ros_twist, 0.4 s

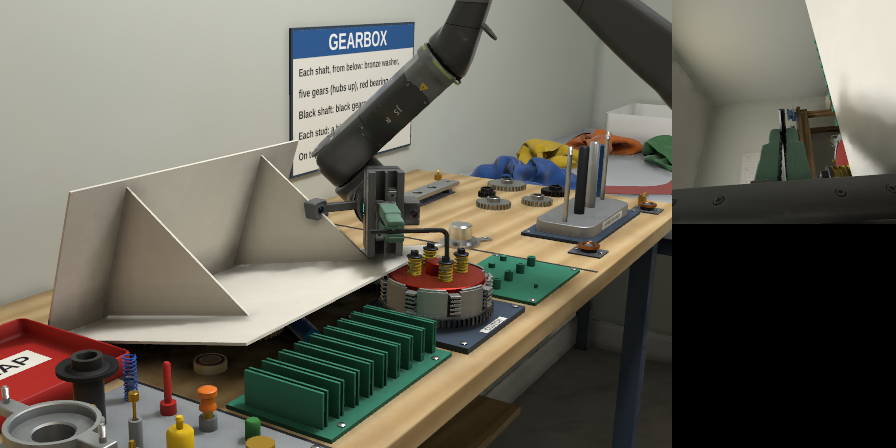R 539 189 116, -31 95 1, -1 1 -100, 5. Base. Camera 374 1208 394, 22 -94 -26, -97 -23 1

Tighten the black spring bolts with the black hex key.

twist: {linear: {x: 0.000, y: -0.006, z: -0.003}, angular: {x: -0.01, y: -0.02, z: -0.10}}
gripper: {position: 0.000}
cmd_vel: {linear: {x: 0.000, y: 0.000}, angular: {z: 0.000}}
